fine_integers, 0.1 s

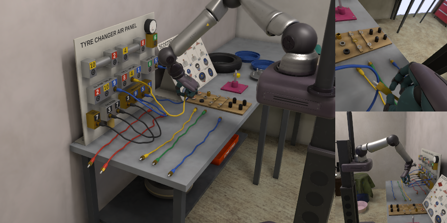R 511 -57 924, 25 -14 -96, -84 -53 -14, 1, tips 17 34 107, 19 56 109, 6 45 62, -10 42 56, -22 42 51. Base. Camera -173 1310 1616, 44 -78 -45, -87 -50 1
51124,-5705,92436,27069,-15281,4499,130,1704,3408,10655,1863,5600,10899,638,4477,6238,-1002,4207,5600,-2197,4209,5085,0,0,0

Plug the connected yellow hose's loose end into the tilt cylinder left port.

47180,-4392,90969,26044,-16902,4218,0,1937,5043,9677,2193,3977,9753,638,4479,6230,-1051,4158,5665,-2160,4211,5070,6,1,0
